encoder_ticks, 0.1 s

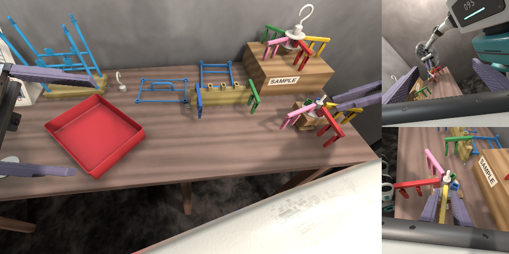R joints 88 89 -114 46 -26 88 -113, 359 -610 125, 39 63 -68, 85 -52 1, 28. L joints 35 38 -20 102 -45 89 -83, 352 83 324, -40 -92 -7, -83 39 -40, 128. Torso joints 372. Base. Head -20 53. Camera 140 -25 532, 57 -20 -80, -34 -94 0
3051,3063,754,2571,1753,3047,757,28,2448,2476,1825,3211,1536,3062,1098,128,372,0,0,2048,1824,2652

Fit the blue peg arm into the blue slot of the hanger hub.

3115,3121,840,2681,1625,3039,896,28,2448,2476,1825,3210,1536,3062,1098,128,372,0,0,2048,1824,2652
